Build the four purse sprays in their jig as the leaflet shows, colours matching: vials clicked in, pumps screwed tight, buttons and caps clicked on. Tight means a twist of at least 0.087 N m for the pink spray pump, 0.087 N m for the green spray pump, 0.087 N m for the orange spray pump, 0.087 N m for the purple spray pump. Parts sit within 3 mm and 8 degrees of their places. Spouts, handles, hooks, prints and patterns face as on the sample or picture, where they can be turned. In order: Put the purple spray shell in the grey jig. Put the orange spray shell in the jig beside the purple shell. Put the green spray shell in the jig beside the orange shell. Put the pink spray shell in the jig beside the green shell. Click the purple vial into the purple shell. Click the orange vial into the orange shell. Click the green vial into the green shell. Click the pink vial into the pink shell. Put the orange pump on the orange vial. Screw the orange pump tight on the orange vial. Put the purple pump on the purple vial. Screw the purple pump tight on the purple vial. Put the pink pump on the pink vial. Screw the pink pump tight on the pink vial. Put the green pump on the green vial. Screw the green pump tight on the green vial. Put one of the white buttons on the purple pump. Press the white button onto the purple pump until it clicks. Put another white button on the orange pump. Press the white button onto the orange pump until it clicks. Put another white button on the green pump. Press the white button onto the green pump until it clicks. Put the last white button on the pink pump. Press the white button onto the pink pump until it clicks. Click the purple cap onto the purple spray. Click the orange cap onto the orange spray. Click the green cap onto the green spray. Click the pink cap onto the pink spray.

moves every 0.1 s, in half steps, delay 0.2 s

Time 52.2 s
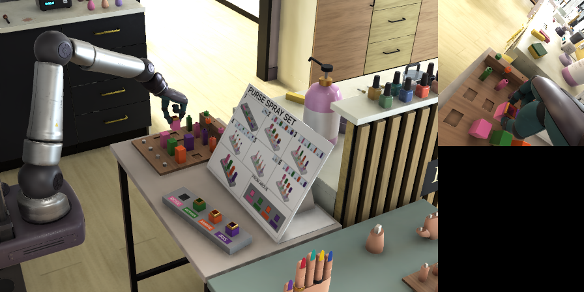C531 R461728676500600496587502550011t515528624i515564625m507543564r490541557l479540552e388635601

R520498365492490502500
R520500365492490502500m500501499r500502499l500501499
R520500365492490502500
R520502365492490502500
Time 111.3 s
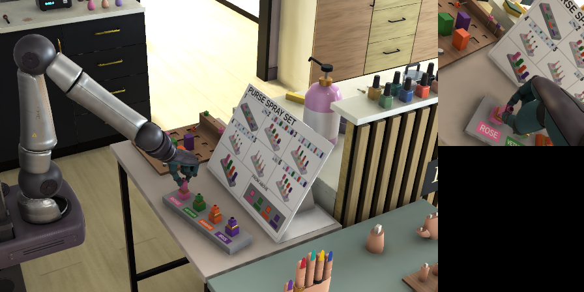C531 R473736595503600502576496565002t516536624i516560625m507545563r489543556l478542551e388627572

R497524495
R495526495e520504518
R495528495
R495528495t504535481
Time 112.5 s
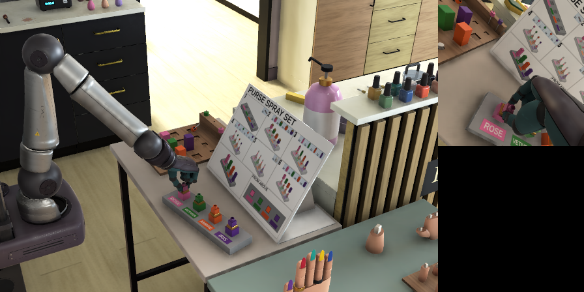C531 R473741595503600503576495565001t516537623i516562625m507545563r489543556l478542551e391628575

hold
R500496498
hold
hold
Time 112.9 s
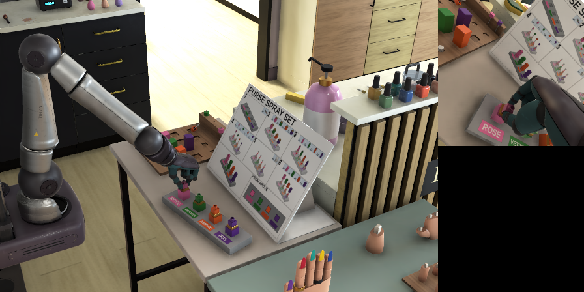C531 R473739595503600502576496565001t516537623i516562625m507545563r489543556l478542551e389628574

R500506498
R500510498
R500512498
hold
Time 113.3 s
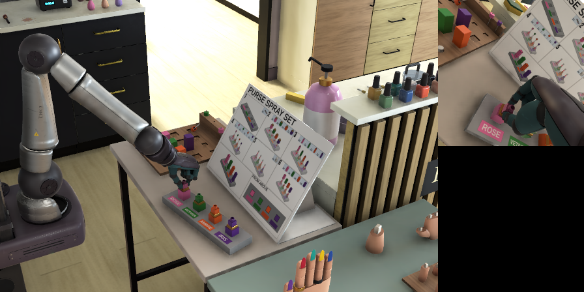C531 R473739595503600502576496565001t516537623i516562625m507545563r489543556l478542551e389628574

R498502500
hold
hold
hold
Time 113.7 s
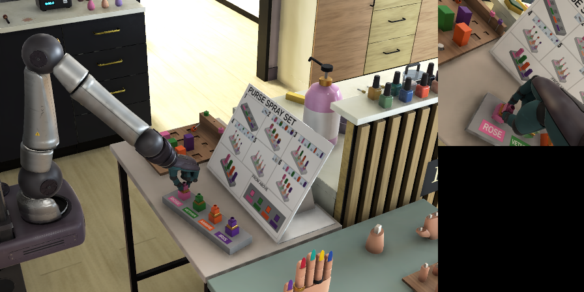C531 R473740595503600502576496565001t516537623i516562625m507545563r489543556l478542551e391628575

R500498498t501518493i503480493
R500496498t501500500i500499500
R500494498t500498500i500502500
R500490498t500496500i500504500
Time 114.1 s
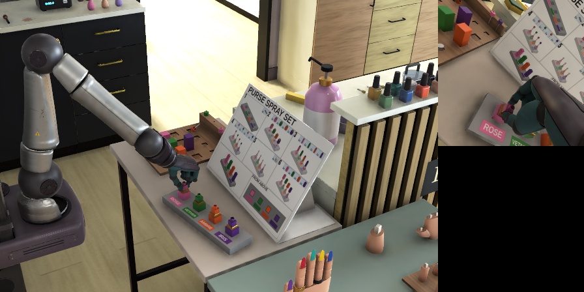C531 R473740596503600502576496565001t516537623i515562625m507545563r489543556l478542551e390628575

R500478498t499489500i500508500m500500502r500499502l500499502
R498462502500500498500t499489500i500508499m500497504r501496503l500500503
R497450527495500493500i500503500m499500507r500499505l500499503
R497444554489500488500t500497501m499500506r500499503l501498504
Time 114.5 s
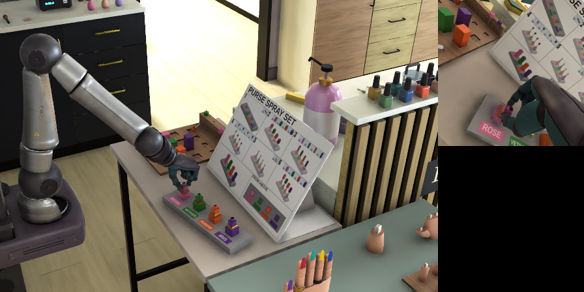C531 R473739595503600502576496565010t516531624i515567626m507545563r489543556l478541552e389628574

R497456576484498483500m500500506r500501505
R499470586482498479500m500500502r500499505l500500503
R498484590481498477500m500500502l500500502
R498492592481498477500m500500502r500500502
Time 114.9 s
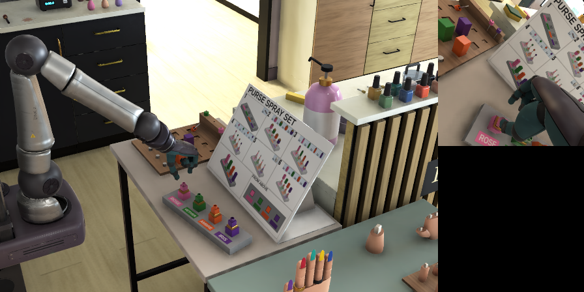C531 R473731602508600497575496566019t515523624i515571626m506543571r490541561l478539556e382627569

R498498590484496479500m500500502r500500501l501500501
R498498590484496479500r500500501l501500501
R498502600481496477500m500501501l501500501
R497504617476496472500
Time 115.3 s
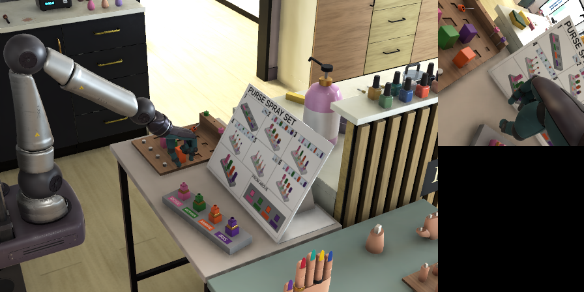C531 R473729616520597486574495567018t515523625i515570626m506543573r490540565l478539558e381627572

R496504631471494469500
R493504640469494467500
R493506640469494467500
R495508640469494467500
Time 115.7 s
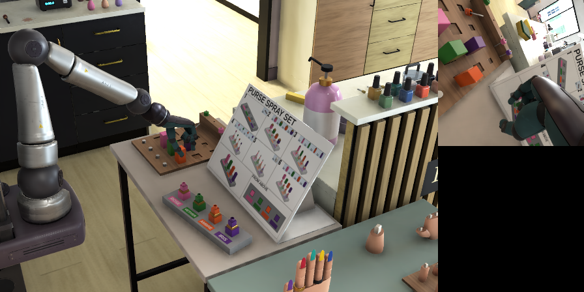C531 R474730634533591474571494570019t515523625i515570626m506544574r490540566l479539559e375632594

R495512640469494469500
R495512640469494469500
R495514638467494470500
R497514637467496470500
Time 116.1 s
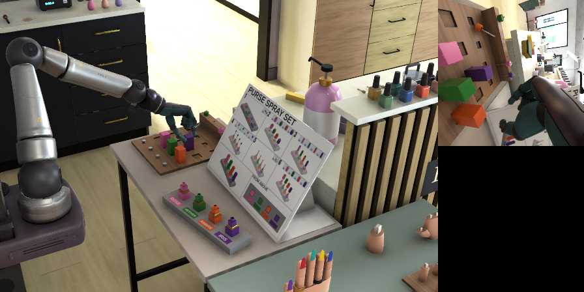C531 R474730657550577460568494573019t515523625i515570626m506544574r490540566l479539559e362648620

R497518635467496470500
R499522635469498469500
R497528629470498471500
R498532623472498473500
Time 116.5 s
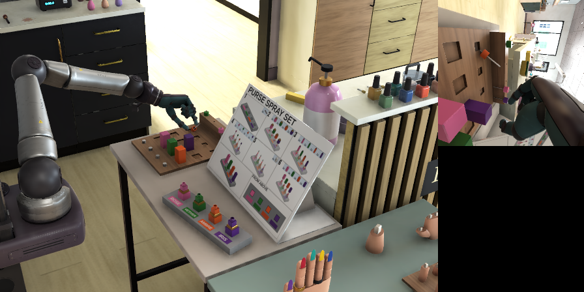C531 R474732680562559449565497576019t515523625i515570626m506544574r490540566l479539559e357668636

R497536596477498478500
R497538566485498485500
R497528535492498491500
R499516515
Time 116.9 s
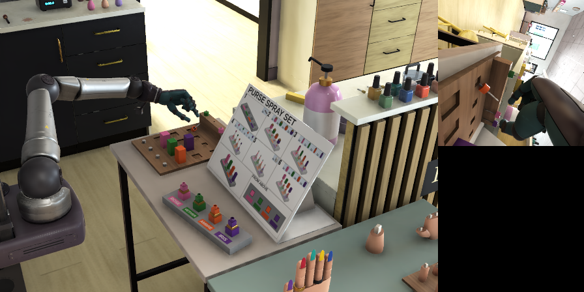C531 R474736700570540441564499576019t515523625i515570626m506544574r490540566l479539559e362688647

hold
R500500500
hold
hold
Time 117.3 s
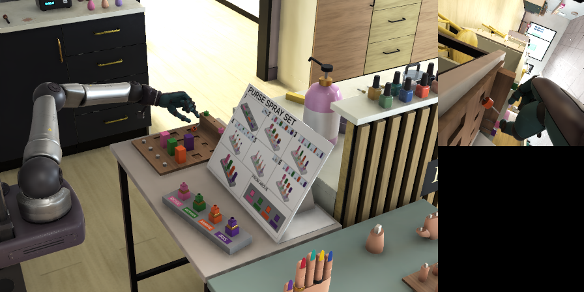C531 R474740705572535440564500577019t515523625i515570626m506544574r490540566l479539559e364695649

R500510498
R499524496
R499538496
R499544496500502498500
R500544498
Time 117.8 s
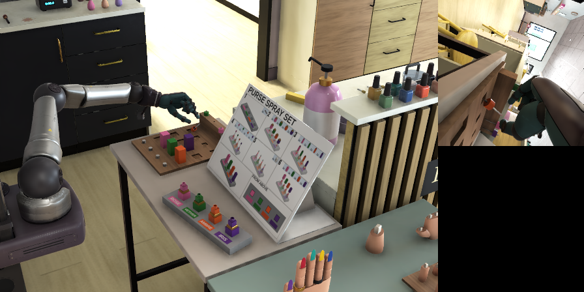C531 R474742705572535440564500577019t515523625i515570626m506544574r490540566l479539559e365696649

R500538498
R501526496
hold
hold
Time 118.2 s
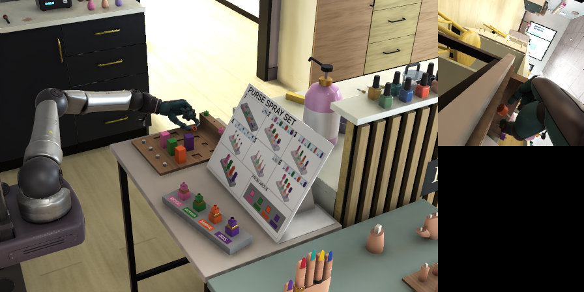C531 R474749705572534440564500577019t515523625i515570626m506544574r490540566l479539559e365701650

hold
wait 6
R497496496t500506500i500494500
hold
Rt500506500i500494500
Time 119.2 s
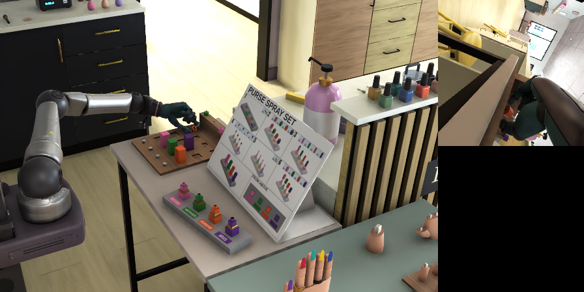C531 R474751705572534440564500576019t515523625i515570626m506544574r490540566l479539559e365702650

R500498498t499505500i500494500
Rt499505500i500494500
Rt500505500i501493500
Rt501504498i501495498
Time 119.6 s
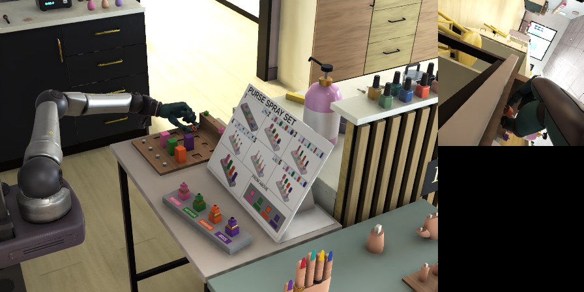C531 R474751704572534440564500576008t515530625i515563626m506544574r490540566l479539559e365702650

Rt502511496i502489496m500500498r500500498l500500499
Rt502517494i503484494m500500497r500500497l500500497
Rt502518494i503483494m500500497
R500488498t502518494m500500497r500500497l501501497
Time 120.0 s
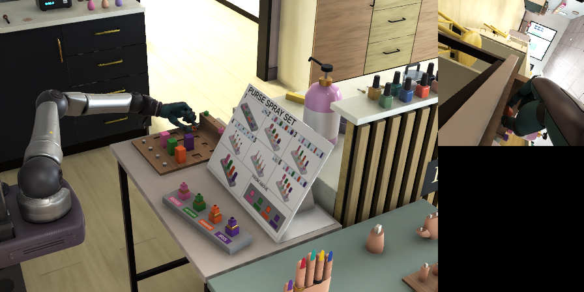C531 R474751705572534440564499576006t515531624i516560626m506544574r490540566l479539559e365702650

R500472498m500500497r500500497
R500456498m500500497l501501498
R499448496m500500497r500500497l500500498
R499454496
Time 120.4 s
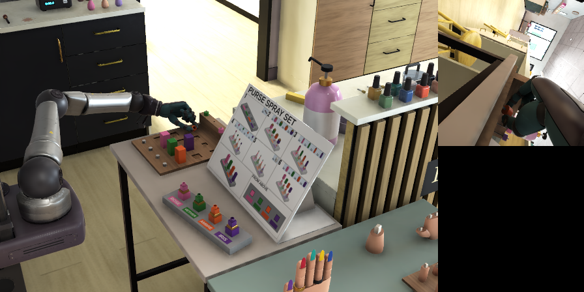C531 R474749705572534440564500576004t515533624i517560626m507544570r490540562l479540555e365701650

Rm500500497r500501497l500500498
R498484498
Rm500500497r500501498l500501498
hold
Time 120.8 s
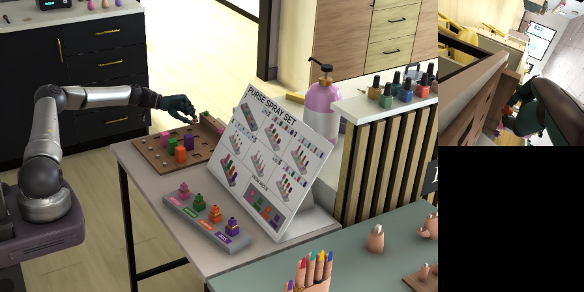C531 R474742704572534440564500576004t515533624i517560626m507544567r490540559l479540553e365696649

R500498498
R499496496t503517495m500501499r499501499
R500484490502500502500
R502468479507498503500
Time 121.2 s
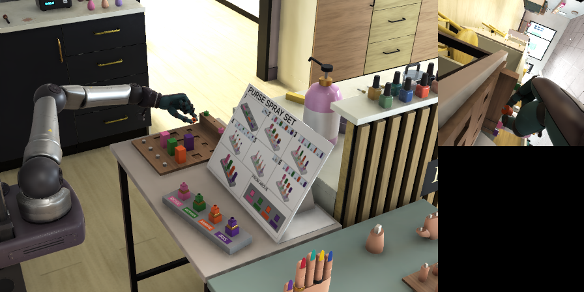C531 R474742705572534440564500576004t515533624i517560626m507544564r490541557l478541551e365696649

R508454447518494507500
R513450414529488511500
R518454384540486514500
R518462368544484516500
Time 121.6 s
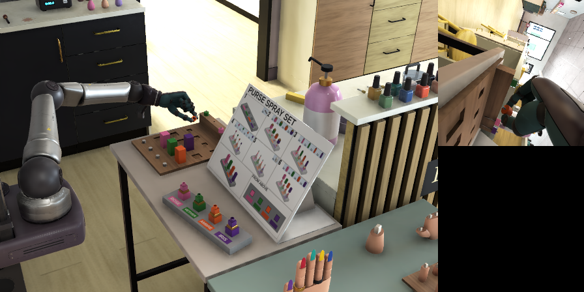C531 R475738702572537442564498577005t516533624i517560626m507545563r490542556l478541551e362691648

R518470358550486514500
R520476353556490513500
R520480353563496510500
R521482353569502509500
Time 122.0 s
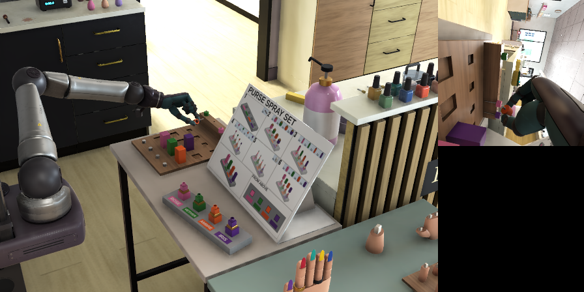C531 R478732683573555459557484580005t516533624i517560626m507545563r490542556l478541551e353677640

R521482353575508507500
R521480353579512507500
R521480353581516508500
R524482354582520512500
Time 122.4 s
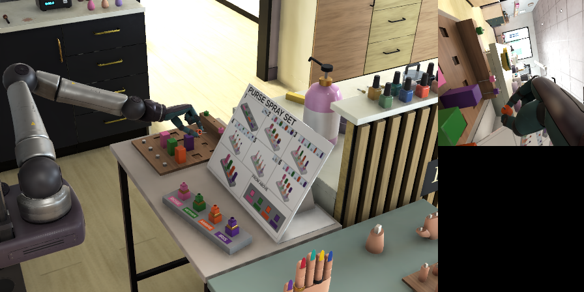C531 R482730660569570483559459570005t516533624i517560626m507545563r490542556l478541551e349673636

R524484354585522516500
R524486354586524520500
R524486354584526524500
R524486354583526528500e631392402
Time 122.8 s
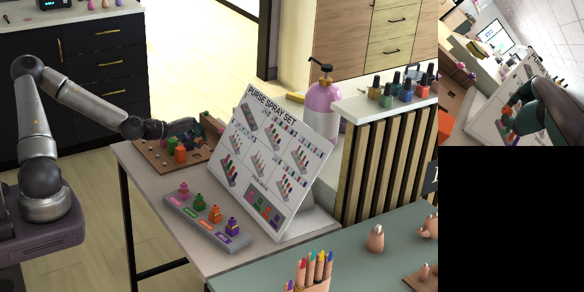C531 R485728637564576511568437538005t516533624i517560626m507545563r490542556l478541551e359664634

R522486355582524531500e629398382
R522486355582522533500e623412369
R522486357580520535500e611428363
R522486357579516537500e600448370
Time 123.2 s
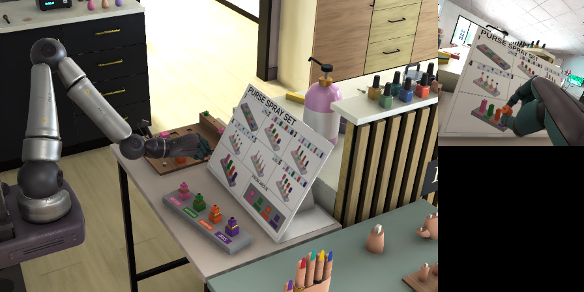C531 R489726615556573539580440496005t516533624i517560626m507545563r490542556l478541551e381646620

R522488355575512538500e597468385
R524490354571508539500e599488405
R523494359564504536500e607508423
R520500367558500533500e611524435
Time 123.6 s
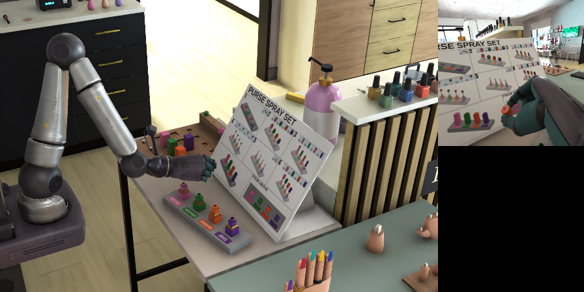C531 R493723593548560564588466466005t516533624i517560626m507545563r490542556l478541551e399636599

R513508391546498525500e602532449
R509512421534498518500
R503510453
R500504478509500504500
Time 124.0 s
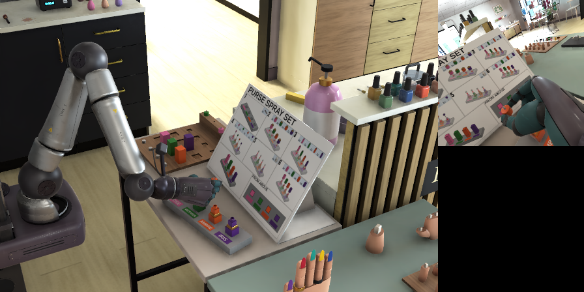C531 R496722572538543582591496459005t516533624i517560626m507545563r490542556l478541551e417639587

hold
hold
hold
hold
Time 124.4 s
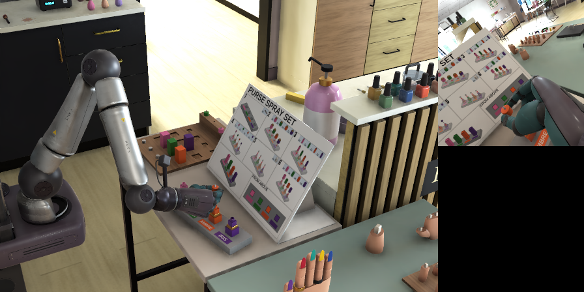C531 R497723567536538585591503460005t516533624i517560626m507545563r490542556l478541551e423642584

hold
hold
R498500500
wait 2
R498514500
R498528500498500498500
R500544500
R500552500
R498552498
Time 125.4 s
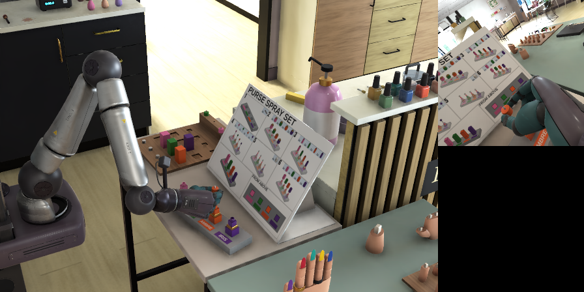C531 R497725567536538585591503460005t516533624i517560626m507545563r490542556l478541551e425643584

R498544498
R498536498t503517494r500501499
R498528498
R498518500
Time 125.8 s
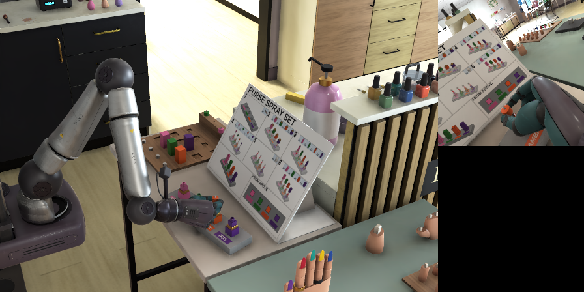C531 R497734567537538585591502459005t516533624i517560626m507545563r490542556l478541551e432648584

hold
hold
hold
Rt501509497i501491497
